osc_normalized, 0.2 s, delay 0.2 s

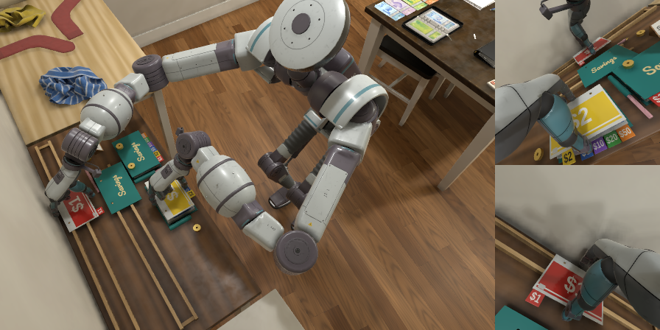R 968 -209 42, 1 0 -100, 100 -2 1, 74, tips 21 -6 153, 21 121 155, 9 54 93. L 686 -47 42, 0 1 -100, -100 5 0, 68, tips 21 3 153, 22 -116 155, 9 -56 79. Camera 874 633 1218, -34 -43 -83, -80 60 1

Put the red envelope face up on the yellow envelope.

[-0.001, 0.001, -0.053, 0.000, 0.000, 0.000, -0.24, 0.000, 0.000, 0.000, 0.000, 0.007, -0.003, 0.000, 0.000, 0.000, 0.000, 0.000, 0.000, 0.000, 0.000, 0.000, 0.11, 0.000, 0.000, 0.000, 0.000, 0.000, 0.000, 0.000, 0.000, 0.000]
